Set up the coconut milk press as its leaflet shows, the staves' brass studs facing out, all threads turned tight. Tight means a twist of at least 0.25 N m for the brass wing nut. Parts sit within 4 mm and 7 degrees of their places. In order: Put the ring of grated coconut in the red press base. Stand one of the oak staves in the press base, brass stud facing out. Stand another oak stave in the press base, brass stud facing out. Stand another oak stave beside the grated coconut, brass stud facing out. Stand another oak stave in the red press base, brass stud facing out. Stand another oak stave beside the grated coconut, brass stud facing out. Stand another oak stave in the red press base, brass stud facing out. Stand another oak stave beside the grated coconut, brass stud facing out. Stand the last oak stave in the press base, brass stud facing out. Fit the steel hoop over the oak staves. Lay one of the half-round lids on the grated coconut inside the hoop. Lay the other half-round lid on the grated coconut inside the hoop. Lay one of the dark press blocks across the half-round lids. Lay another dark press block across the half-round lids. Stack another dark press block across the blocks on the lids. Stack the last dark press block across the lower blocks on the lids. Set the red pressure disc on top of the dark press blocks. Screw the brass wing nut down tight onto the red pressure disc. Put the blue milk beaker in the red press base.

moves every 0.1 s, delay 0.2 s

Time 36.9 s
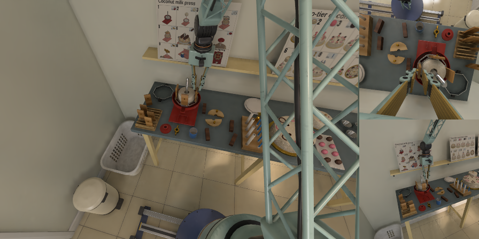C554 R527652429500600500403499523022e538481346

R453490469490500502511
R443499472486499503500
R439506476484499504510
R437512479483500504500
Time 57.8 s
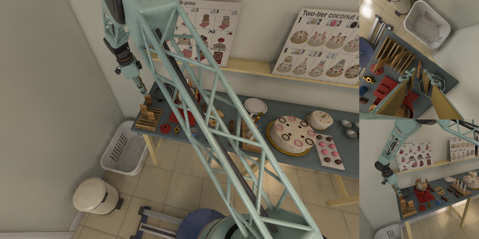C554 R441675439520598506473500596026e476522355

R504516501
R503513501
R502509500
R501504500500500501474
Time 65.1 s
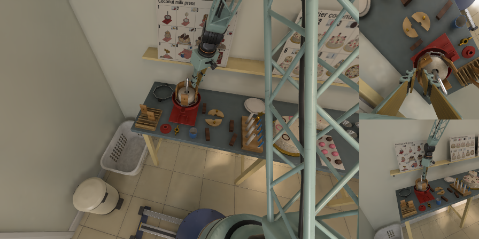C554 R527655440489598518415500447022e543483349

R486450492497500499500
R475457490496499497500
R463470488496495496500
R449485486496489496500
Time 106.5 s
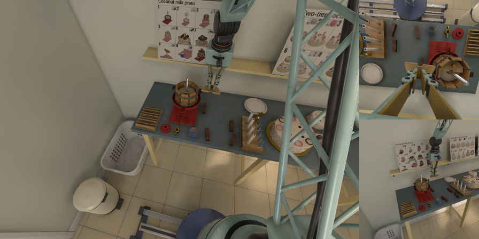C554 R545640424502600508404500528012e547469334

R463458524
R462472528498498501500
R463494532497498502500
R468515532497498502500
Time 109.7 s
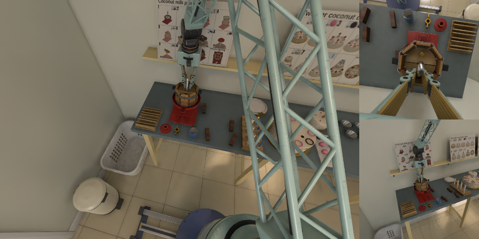C554 R514663442500600501403500523021e530496358

R500493500
R501486500
R502483500
R504482502
R510478503
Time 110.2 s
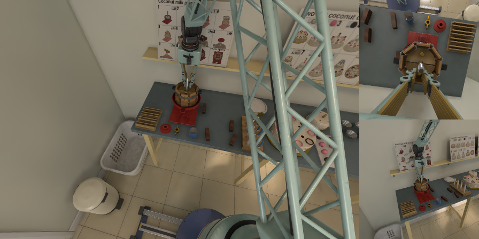C554 R514658442500600501403500523021e530493356

R518471503500500500510
R525467500
R529468494500500500522
R533476482500500499500
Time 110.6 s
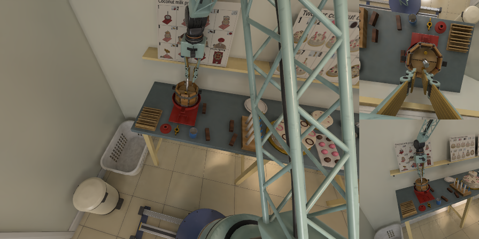C554 R521647443500600502403500523024e535487352

R535487471500500499519
R535502461500502499500
R535515454499506499516
R533525453499516499500
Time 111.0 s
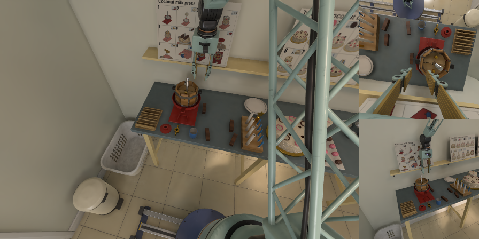C554 R535641432500600503403499524055e543477343

R531531455499526500517
R531535458498533502500
R531537461498535504517
R530534468498532507500
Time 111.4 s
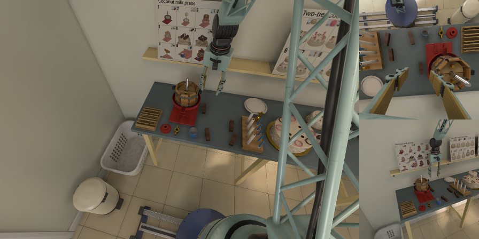C554 R549653413499600504416498554081e551474340

R526529473499529509500
R525527477499527510509
R526528479497527510500
R528529481496528511500
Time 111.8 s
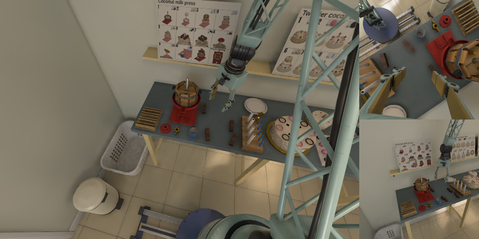C554 R560666401489599505449490585102e565477343

R531530483495530510500
R538535482494535508500
R541537485493535505500
R537534489493529503500
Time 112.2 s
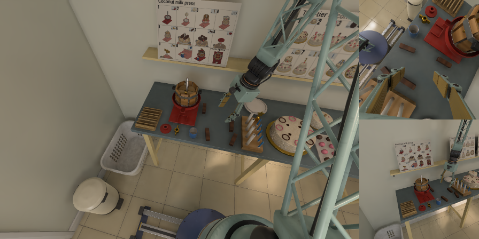C554 R574679393477597507493492599102e583486349

R527528494494520501500
R513521498
R503514501499502498500
R498506500
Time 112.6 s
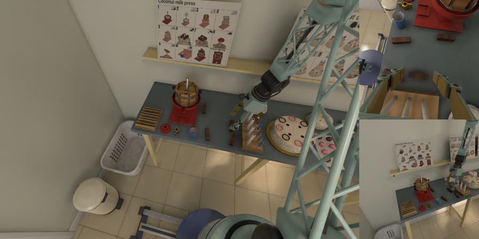C554 R585692390475597506524500597102e596497354

hold
hold
hold
R498506501
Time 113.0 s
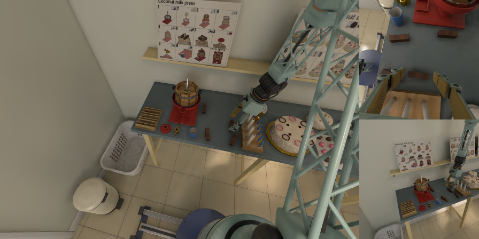C554 R585693390476597506524500597102e595498356

R497511501
R496515501
R497514501
R498510500
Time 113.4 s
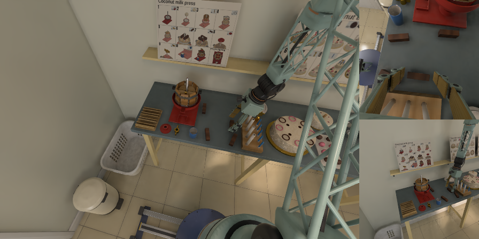C554 R584697391477597506524500597102e595501358

R499504501501500500468
hold
R500500500
hold
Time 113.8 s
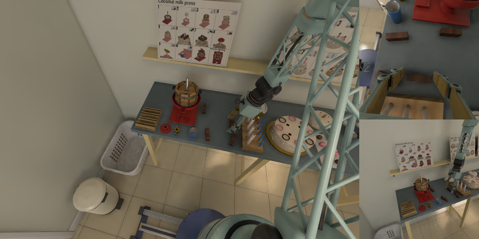C554 R583700391477597506524499597092e595503360

hold
hold
R500499500
R500494500
R500486500500499500500
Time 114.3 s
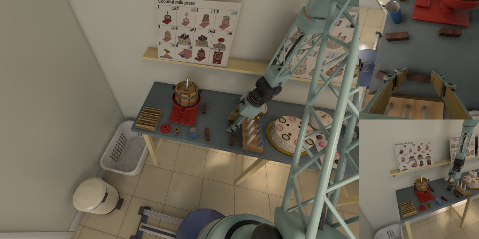C554 R583700391477597506524499597082e595503360

R496480502502491499500
R491475505504481499500
R482466509506470497500
R475455513507463496500
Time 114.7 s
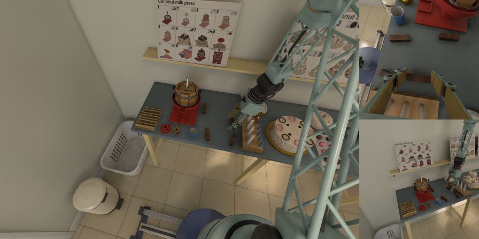C554 R582692392477597507511496599082e592496356

R468449516508460495500
R466450518507460495500
R464451519506460494500
R462452520506460494500
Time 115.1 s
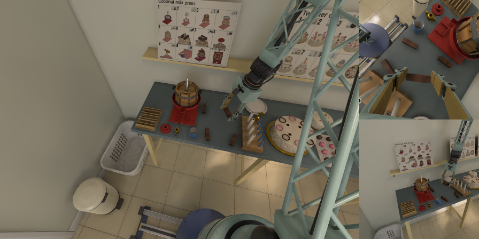C554 R569672398481598505455486589082e576481346

R460455521505460494500
R459456522504460495500
R458458523503458495500
R456460523503456494500
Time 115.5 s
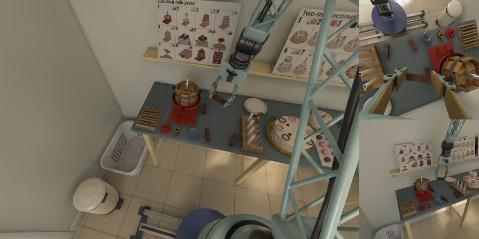C554 R553652407488599503413488547082e560471337

R454463524502455494500
R454467525501454494500
R454472526500453494500
R453478526499453494500
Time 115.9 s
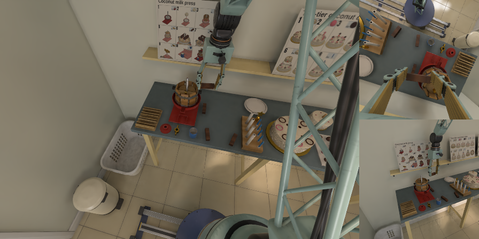C554 R535636417497600500401497483082e545468333

R455485525498453494500
R457493524497453494500
R461504523495455494500
R466515521494459493500
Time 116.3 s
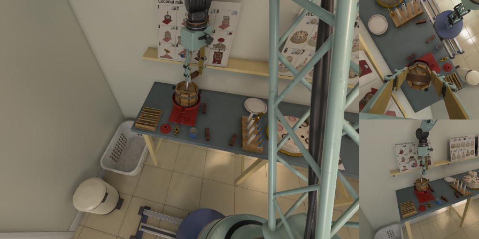C554 R517629427507600498435503424082e531473337

R475528518495470493500
R485537513497482493500
R497540507499492494500
R504538503500498496500
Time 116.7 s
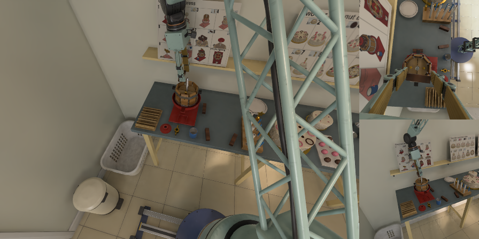C554 R506638434520598495475500403082e518486347

R508529499
R508519498500500500500
R505509499
hold
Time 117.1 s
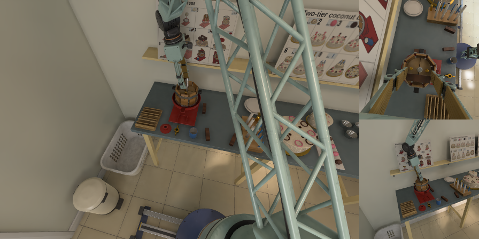C554 R508650435524597495478500403082e516493353

hold
hold
R500503499
R500506499
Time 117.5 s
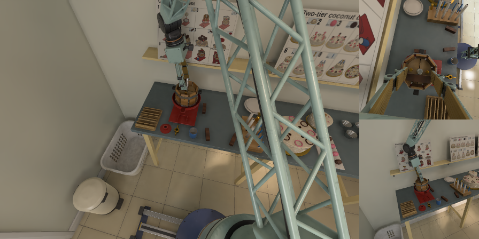C554 R509651435524597495478500403082e516493353

R500513500501500500500
R500517500
R500517500
R500513500
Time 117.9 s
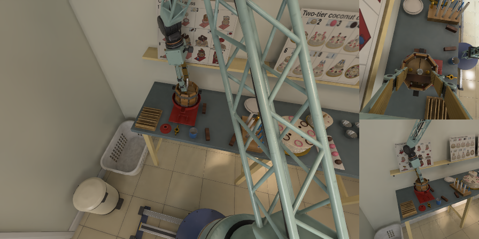C554 R509656435524597495477500403082e515495355

R500507500
R500503500500500500510
R500501500500500500506
hold
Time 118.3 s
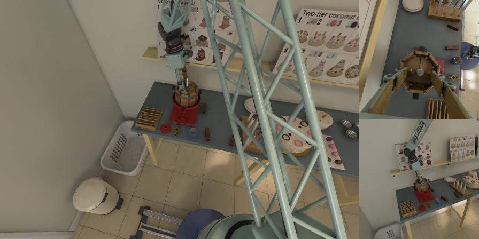C554 R509659435524597495478500403082e515497356

R500500500
R500498500
R498493501
R497488501
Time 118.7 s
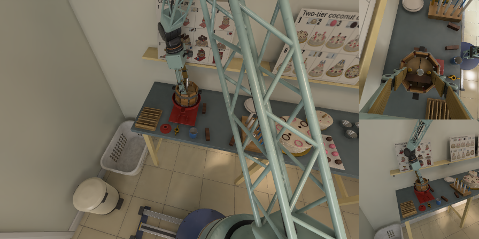C554 R509659435524597495478500403089e515497356

R497486501
R500488500
R509488499
R519486497500500500503
